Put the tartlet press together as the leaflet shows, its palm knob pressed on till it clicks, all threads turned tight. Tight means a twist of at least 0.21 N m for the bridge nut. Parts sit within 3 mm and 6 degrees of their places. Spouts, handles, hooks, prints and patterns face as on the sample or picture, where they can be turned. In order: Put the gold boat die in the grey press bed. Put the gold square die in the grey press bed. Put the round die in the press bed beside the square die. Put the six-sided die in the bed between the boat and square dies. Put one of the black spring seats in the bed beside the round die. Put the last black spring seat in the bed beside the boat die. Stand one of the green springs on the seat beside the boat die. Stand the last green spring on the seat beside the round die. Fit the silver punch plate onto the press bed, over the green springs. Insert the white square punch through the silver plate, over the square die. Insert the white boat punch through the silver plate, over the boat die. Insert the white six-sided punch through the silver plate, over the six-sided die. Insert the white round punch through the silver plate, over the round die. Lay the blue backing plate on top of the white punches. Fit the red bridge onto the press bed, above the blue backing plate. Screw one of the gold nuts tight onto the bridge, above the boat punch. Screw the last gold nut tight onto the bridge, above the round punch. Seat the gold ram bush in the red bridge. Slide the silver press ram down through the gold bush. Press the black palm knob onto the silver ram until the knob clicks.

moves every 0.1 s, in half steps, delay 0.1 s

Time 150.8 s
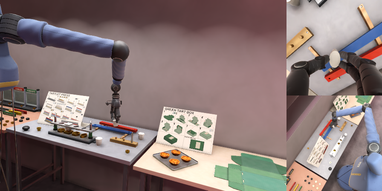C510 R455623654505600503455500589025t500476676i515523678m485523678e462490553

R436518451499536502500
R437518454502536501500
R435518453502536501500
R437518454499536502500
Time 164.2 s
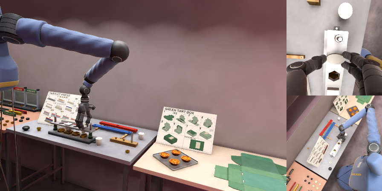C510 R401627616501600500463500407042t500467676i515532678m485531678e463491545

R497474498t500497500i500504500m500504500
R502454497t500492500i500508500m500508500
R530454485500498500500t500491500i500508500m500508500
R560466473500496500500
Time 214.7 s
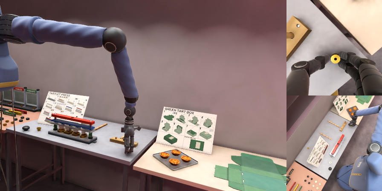C510 R485649573500600501530501405024t500476676i515522678m485522678e461479505

Rt500500501i500495500m500494500
Rt500502499i500498499m500498499
Rt500507497i500495498m500496498
Rt500512495i500493497m500494497
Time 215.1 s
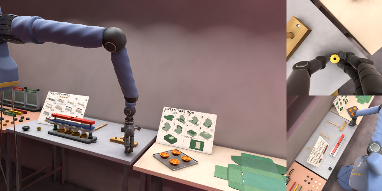C510 R485649573500600501530501405019t500478677i515519678m485518678e461479505

Rt500512495i500492497m500492497
Rt500511496i500491497
Rt500507498i500493498m500495498
hold
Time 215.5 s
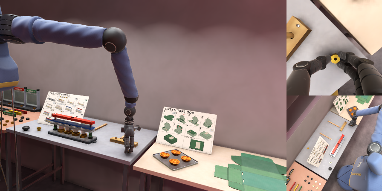C510 R485649573500600501530501405016t500481676i515519678m485518678e461479505

hold
R497472501
R492448502500498500500
R472440509500486500500
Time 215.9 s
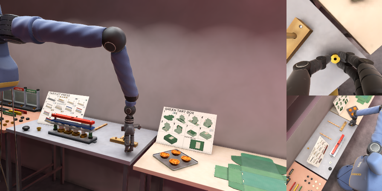C510 R485645573500600501530501405016t500480676i515519678m485518678e461478503

R449442519500472500500t500509497i500493497m500494498
R435448527500466500500t500510497i500492497m500493498
R433456528500464500500t500511496i500491496
R431460527500462500500m500492498
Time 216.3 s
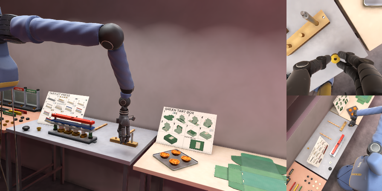C510 R476635577500600501547501411016t500480676i515519678m485518678e459476496

R431460527499462502500
R431458527499462502500
R433458528500464500500
R433458528500464500500
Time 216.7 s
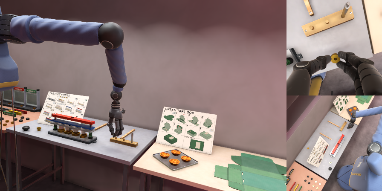C510 R459625584501600501573500431016t500480676i515519678m485518678e459475495

R431458527499464502500
R431458527499462502500
R432458525500462500500
R432460525500464500500
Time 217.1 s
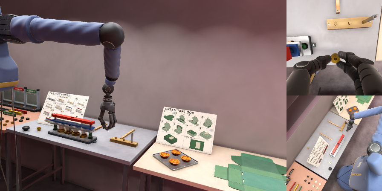C510 R445616590500600501589500455016t500480676i515519678m485518678e459475498

R433458528499464502500
R431458527499462502500
R431458527500462500500
R434458526500464500500
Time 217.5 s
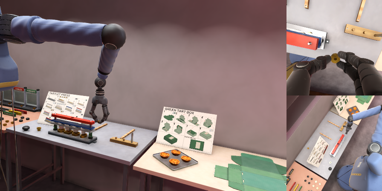C510 R432609596500600501598500478016t500480676i515519678m485518678e461475503

R434462526499464502500
R436474525499466502500
R446488521500470500500
R468510511500482500500
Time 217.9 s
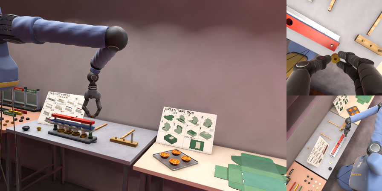C510 R416601602500600501600500509016t500480676i515519678m485518678e462476512

R487528502
R498520496
R499504497
hold
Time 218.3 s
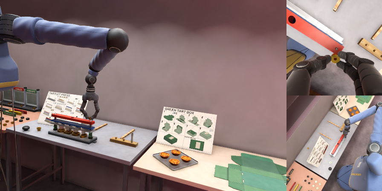C510 R414605603500600501599500514016t500480676i515519678m485518678e463478517

hold
R496500514498500499500
R495504527495500497500e508504549
R495508527494500499500e505502551
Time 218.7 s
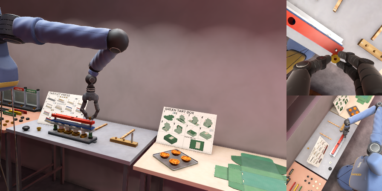C510 R414606604500600501599500514016t500480676i515519678m485518678e463478519

R498506524497500498500e505498535
R498506508e500502516
R496504500
R496506495500500500500
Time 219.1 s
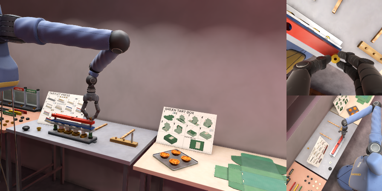C510 R414608609501600497599499514016t500480676i515519678m485518678e464479528

R498506496500504500500
R498504499500520500500
R497500501500540500500
R497500501500564500500
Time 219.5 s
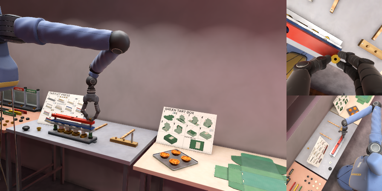C510 R414610609501600497600499503015t500481676i515519677m485518678e464479529

R497500501500586500500
R499500502500596500500
R499502502500600500500
R499500502500600500500
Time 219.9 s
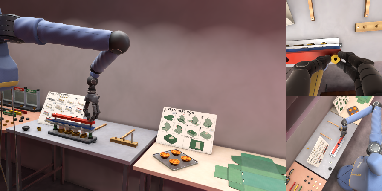C510 R414610610499600497582499443015t500481676i515519677m485517678e464480528

R500500500500600500500
R500500500500600500500
R500500500501598498500
R501500498501596498500e502492485
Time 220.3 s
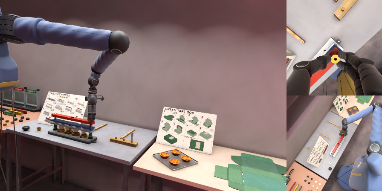C510 R414610610497600499520499402015t500481676i515519677m485517678e464480526

R501500498502596501500
R501500498502596501500
R502500497500596500500
R502500497500596500500
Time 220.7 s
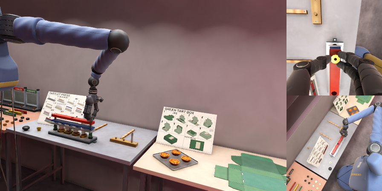C510 R415610610497600501458500409015t500481676i515519677m485517678e464479523

R500500496500596500500
R500500496501596498500
R500500496501596498500
R499500495500594500500
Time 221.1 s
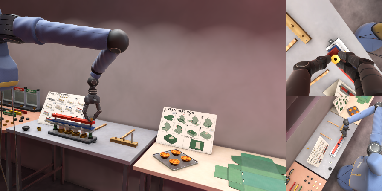C510 R415610610499600504405500468015t500481676i515519677m485517678e464479521

R499500495500592500500
R499500495500592500500i500492498m500492496
R497500494500592500500
R497500494500592500500
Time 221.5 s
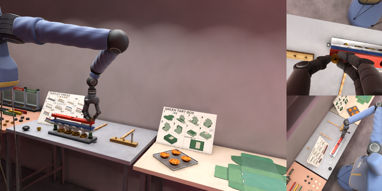C510 R416610609501600504407499536015t500481676i515519677m485518678e464479521

R496500495498592499500e503498511
R496500495498592499500
R495500497500592500500
R493500496500590500500
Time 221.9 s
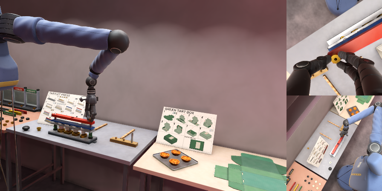C510 R415610609503600503452499588015t500481676i515519677m485518677e464479523

R495500497500590500500
R495500497500592500500
R494500499500592500500e502498513
R494500499498592499500
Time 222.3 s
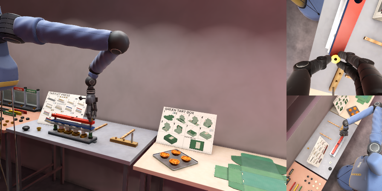C510 R415610608503600501518499598015t500481676i515519677m485518677e464480524

R494500499498602499500
R494500499500598500500
R496500500500566500500
R497500498500528500500
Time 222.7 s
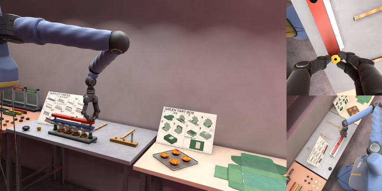C510 R414610609503600499571499570015t500481676i515519677m485518677e464480527

hold
hold
R497500498498498499500t500506498i500494499m500495499
Rt500501500i500499500m500499500
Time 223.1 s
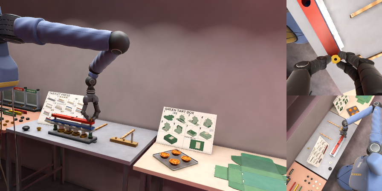C510 R414610609502600499579499561015t500481676i515519677m485518677e464480527

R497500498500496500500t500499500i500501500m500501500
R497500498500492500500t500498500i500502500m500502500
R498500496500484500500t500497500i500503500m500503500
R498498496500472500500t500496500i500504500m500504500
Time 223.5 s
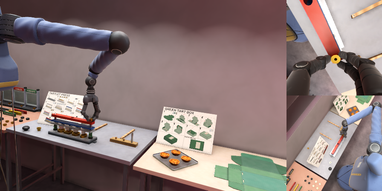C510 R414610609503600498577499564018t500480676i515521678m485519677e464480528

R498496496502446501500m500504500
R499494497501422503500
R499494497501412503500
R501496498501412503500t500499500i500499500
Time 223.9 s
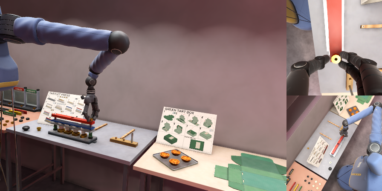C510 R414610608502600500539499592026t500476676i515525678m485524678e464480525

R501496498499410502500t500498500i500500499
R501494498499410502500i500501500m500501500
R501496498499410502500i500501500
R501496498500410500500t500499500
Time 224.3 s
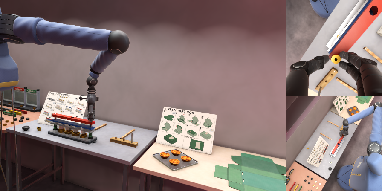C510 R415609608500600500472500596028t500474676i515525677m485524678e464480523

R500496500500408500500e501494498
R501496503500406500500
R500498504500406500500m500501500
R499498502500408500500
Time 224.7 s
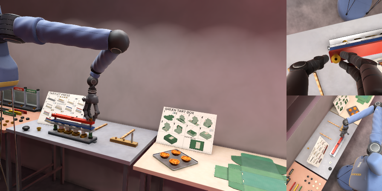C510 R416609609500600500416500554030t500473676i515525678m485525678e464479523

R499496502500408500500
R497496501500406500500
R496498502500406500500
R496498502500406500500
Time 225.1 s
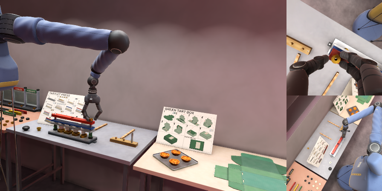C510 R416609609500600500401500486030t500473676i515525678m485526678e464479524

R496496502501406498500
R495496501501406498500e503494499
R493498500500408500500
R495496501500408500500
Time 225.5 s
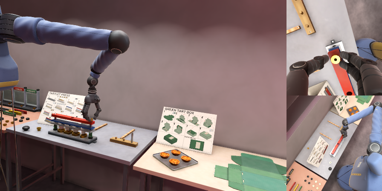C510 R415609610501600500435501424030t500473676i515525678m485526678e464479525

R496498500500406500500
R494498499500406500500
R494498499500406500500
R494496499500406500500
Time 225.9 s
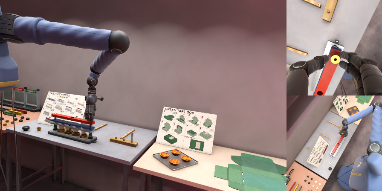C510 R415610610500600500492500400030t500473676i515525678m485526678e464480525

R494496499500408500500
R492496498500408500500e502494501
R493498496500406500500
R495496497500398500500
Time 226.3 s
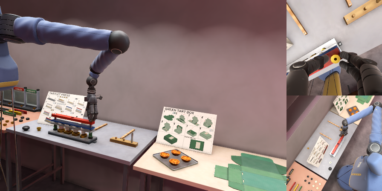C510 R414610610500600500563500423030t500473676i515525678m485526678e464480526

R496496495500402500500
R496498495500406500500
R497498494500406500500
R497496494500406500500
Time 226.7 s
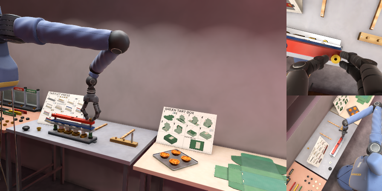C510 R414610609500600500599500487030t500473676i515525678m485526678e464479526

R496496495500428500500
R497496498500466500500
hold
hold
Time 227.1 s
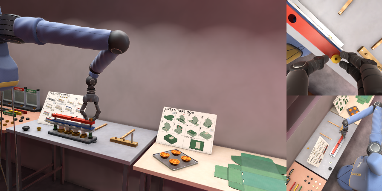C510 R413609609500600500596500529030t500473676i515525678m485526678e464479525

hold
R498498499500502500500t500504500i500496500m500496500
R497498498500504500500
R497498498500508500500t500504500
R498496499500518500500t500504500i500501500m500496500
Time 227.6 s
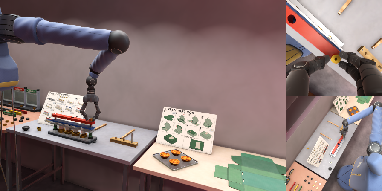C510 R413609609500600500596500527024t500477676i515523678m485523678e464480525

R497496501500548500500t500504500m500496500
R497498501500580500500t500504500m500496500
R498498503501592498500t500499500i500499500m500499500e502494504
R499498502501594498500t500504498i500495499m500496498
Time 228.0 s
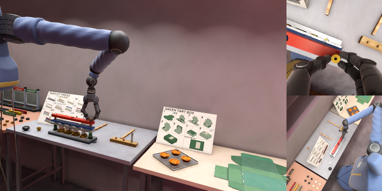C510 R414609609500600500600500492020t500480676i515524678m485521678e464480525

R500496504500598500500t500509496i500491497m500493497
R502498501500596500500t500512495i500490497m500490496
R502496501500594500500m500491497
R502496501500596500500t500511496
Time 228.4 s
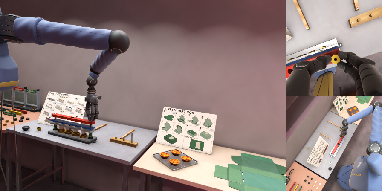C510 R414610610500600500563500422016t500481675i515519677m485519677e464479526

R502496501500596500500i500494498
R503496499501594498500
R503496499501594498500m500491497
R504496498500594500500
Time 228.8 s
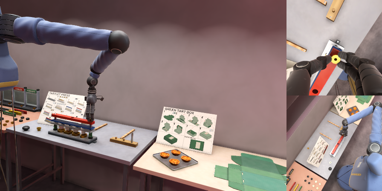C510 R415610610500600501505501400016t500482675i515519677m485519677e464480525

R502496497500594500500
R502496497500594500500
R502496497500594500500e501494494
R501496494500594500500
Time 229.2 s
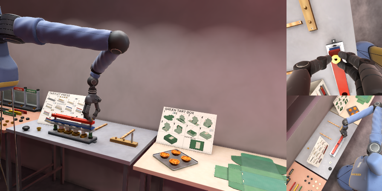C510 R415610610500600501431500428016t500482675i515520677m485520677e464480524

R501496494500594500500
R500496493498596499500
R499496495498596499500
R499496495501594498500
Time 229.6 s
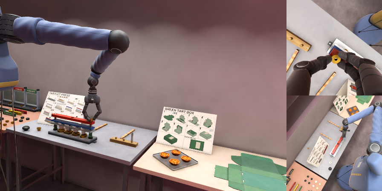C510 R416610609500600500400500492016t500482675i515520677m485520677e464479524

R497496494501594498500
R497496494500594500500
R496496495500594500500
R496496495500594500500
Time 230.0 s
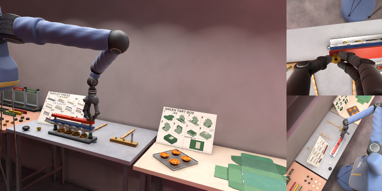C510 R416610609500600501420500560016t500482675i515520677m485520677e464480523

R496496495500594500500e501494498
R495496497500594500500
R495496497500594500500
R495496497500594500500
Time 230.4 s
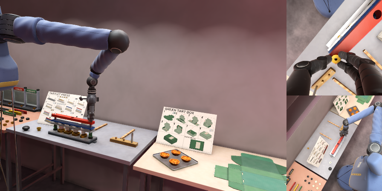C510 R415610608500600501480499598016t500482675i515520677m485520677e464479523

R494496499500592500500
R496496500500592500500
R496496500500594500500
R496496500500592500500
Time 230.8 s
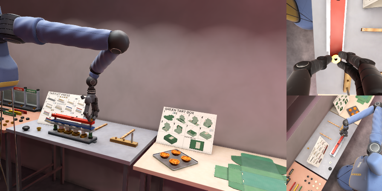C510 R414610608500600501549499587016t500482675i515520677m485520677e464480523

R497496501500566500500
R498496499500528500500
hold
hold
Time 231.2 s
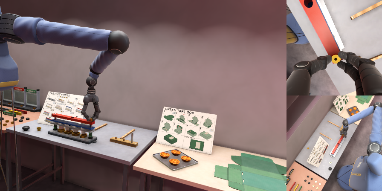C510 R414610609500600501578500562016t500482675i515520677m485519677e464480524

Rt500507498i500495499m500494498
R498496499500496500500t500502500i500499500m500498500
R499496497500494500500t500499500i500501500m500501500
R499498497501492498500t500498500i500503500m500503500
R498498496501484498500t500497500i500504500m500504500
